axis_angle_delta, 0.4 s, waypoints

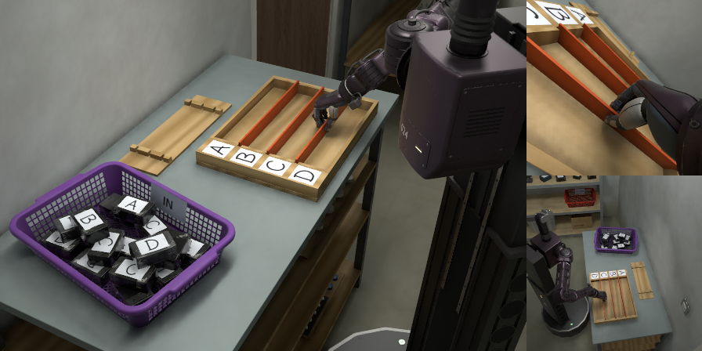R 128 -447 42, 4 -1 -100, 78 -63 3, 1, tips 12 32 105, 17 46 106, 4 46 105, -11 46 102, -24 48 92. Base. Camera 606 836 924, -19 -77 -61, -97 23 1

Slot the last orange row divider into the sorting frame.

position: 0.0 0.0 0.0; gripper: 0.2; thumb: 0.0 -0.1 0.0; index: 0.0 0.1 0.0; middle: 0.0 0.1 0.0; ring: 0.0 0.1 0.0; little: 0.0 0.1 0.0
base: 0.0 0.0 0.0
